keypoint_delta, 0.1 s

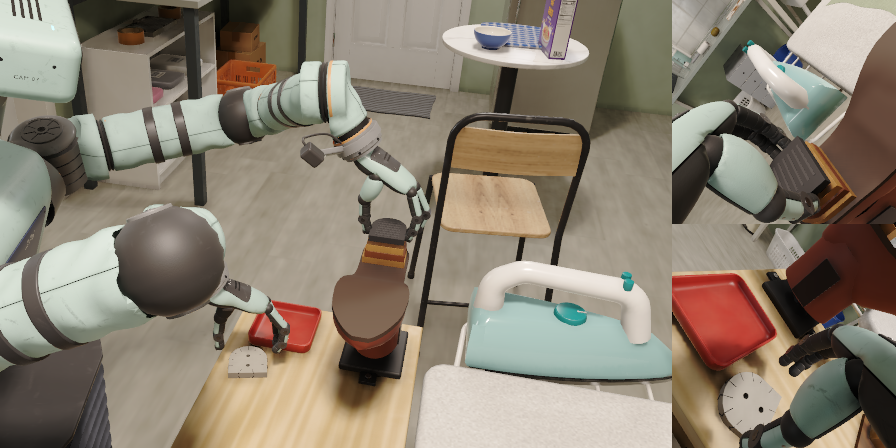R -89 630 744, 0 100 0, 100 0 8, 65, tips 13 0 105, 18 78 106, 3 78 105. L 96 468 794, 0 100 0, -98 0 20, 43, tips 12 -11 104, 17 -66 105, 3 -66 105. Base. Camera 673, 3 50 86, 100 -5 0

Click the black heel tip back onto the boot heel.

R500500500505500500496500500t500500500i500500500m500500500 L499504500515499496486499502t501482497i500510499m500507498 B500500500
